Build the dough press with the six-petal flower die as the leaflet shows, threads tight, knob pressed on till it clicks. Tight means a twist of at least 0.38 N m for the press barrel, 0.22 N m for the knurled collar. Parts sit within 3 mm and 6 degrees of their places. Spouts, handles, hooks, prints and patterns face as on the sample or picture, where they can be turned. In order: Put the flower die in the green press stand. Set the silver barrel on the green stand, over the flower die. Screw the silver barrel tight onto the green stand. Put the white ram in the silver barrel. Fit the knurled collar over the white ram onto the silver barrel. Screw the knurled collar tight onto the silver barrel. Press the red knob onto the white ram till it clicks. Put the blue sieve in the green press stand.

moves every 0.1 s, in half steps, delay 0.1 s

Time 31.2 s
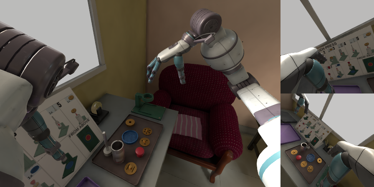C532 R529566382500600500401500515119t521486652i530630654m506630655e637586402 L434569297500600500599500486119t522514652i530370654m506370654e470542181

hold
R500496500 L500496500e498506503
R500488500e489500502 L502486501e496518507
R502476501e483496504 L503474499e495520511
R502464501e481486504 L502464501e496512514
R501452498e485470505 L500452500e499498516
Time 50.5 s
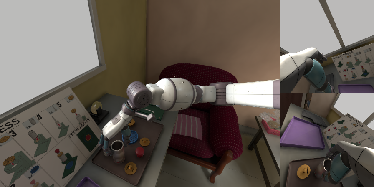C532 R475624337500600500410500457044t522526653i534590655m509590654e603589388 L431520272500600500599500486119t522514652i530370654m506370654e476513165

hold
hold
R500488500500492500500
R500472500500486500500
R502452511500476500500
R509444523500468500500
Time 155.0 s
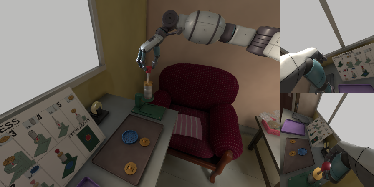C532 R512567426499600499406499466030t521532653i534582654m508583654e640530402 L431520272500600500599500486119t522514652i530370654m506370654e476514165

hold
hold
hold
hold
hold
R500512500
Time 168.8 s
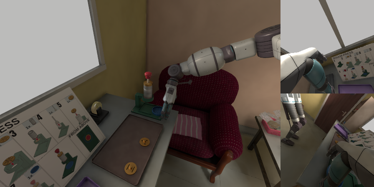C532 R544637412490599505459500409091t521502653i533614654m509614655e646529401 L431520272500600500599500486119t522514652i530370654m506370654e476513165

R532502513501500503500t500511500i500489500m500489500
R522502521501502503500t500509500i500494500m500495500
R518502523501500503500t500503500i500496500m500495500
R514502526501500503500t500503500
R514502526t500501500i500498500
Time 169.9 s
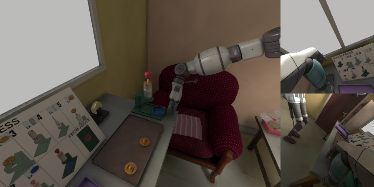C532 R552638419486599506459500409065t521515653i533600654m509601655e653529399 L431520272500600500599500486119t522514652i530370654m506370654e476513165

R491500506
R478500512
R466500516
R460500518
R459500519
R459500516
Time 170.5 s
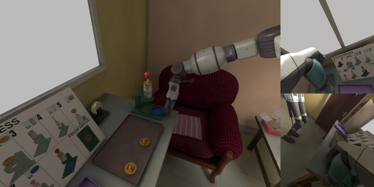C532 R546638422486599506459500409065t521515653i533600654m509601655e647529401 L431520272500600500599500486119t522514652i530370654m506370654e476513165

R460500518
R460500518
R460500518
R462502516
R468502513
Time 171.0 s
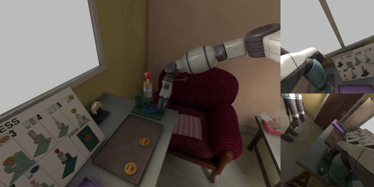C532 R536638427486599506459500409065t521515653i533600654m509601655e636530404 L431520272500600500599500486119t522514652i530370654m506370654e476513165

R477500509
R489500507
hold
R499500502
hold
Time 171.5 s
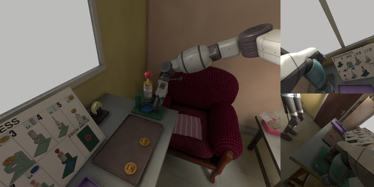C532 R531638429486599506459500409065t521515653i533600654m509601655e630530405 L431520272500600500599500486119t522514652i530370654m506370654e476513165

hold
hold
R510498495
R524494489
R546484480e561504486 Le501500498
R559472474t500498500i500502500m500502500
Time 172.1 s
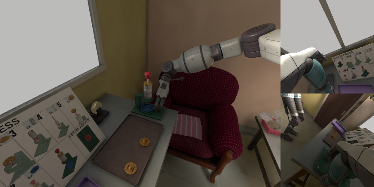C532 R534637428487599506459500409065t521515653i533600654m509601655e633530404 L431520272500600500599500486119t522514652i530370654m506370654e476513165

R562450473t500495500i500505500m500505500
R555430476
R538418484
R524424489
R513444494
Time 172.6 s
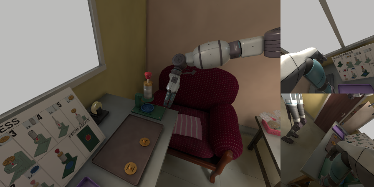C532 R547622422486599507459501409074t521510653i533605654m509605655e653529398 L431520272500600500599500486119t522514652i530370654m506370654e476513165

R507464497
R503482499e507506497
hold
hold
hold
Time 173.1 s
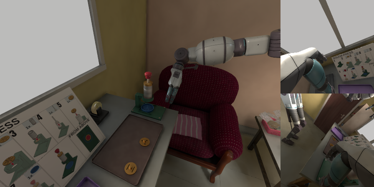C532 R548615421486599506459500409074t521510653i533605654m509605655e658529397 L431520272500600500599500486119t522514652i530370654m506370654e476513165

hold
hold
hold
hold
hold
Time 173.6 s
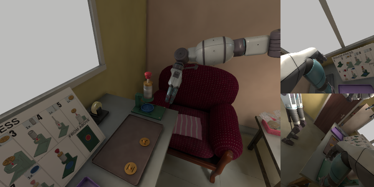C532 R548615421486599506459500409074t521510653i533605654m509605655e657529397 L431520272500600500599500486119t522514652i530370654m506370654e476513165

hold
hold
hold
hold
hold
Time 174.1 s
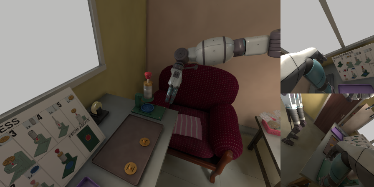C532 R548615421486599506459500409074t521510653i533605654m509605655e657529397 L431520272500600500599500486119t522514652i530370654m506370654e476513165

done
